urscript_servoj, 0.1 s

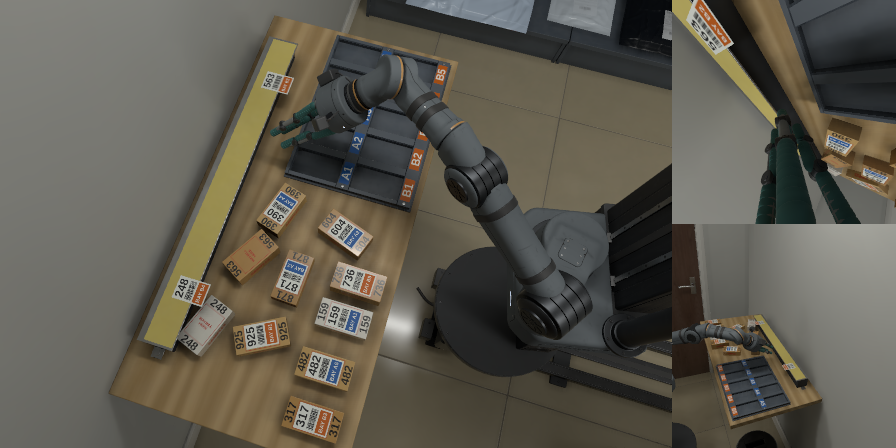R joints -66 112 58 32 23 76 3, 690 -181 34, 76 12 -64, -64 -10 -76, 26. Torso joints 606. Camera 516 374 1028, 3 -34 -94, -99 -10 0
servoj([-1.1452, 1.9546, 1.0096, 0.5505, 0.3943, 1.3276, 0.0530])
rq_move(203)
set_torso([0.606])

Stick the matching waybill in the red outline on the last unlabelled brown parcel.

servoj([-1.0781, 1.9448, 1.0009, 0.5591, 0.3702, 1.2662, 0.1470])
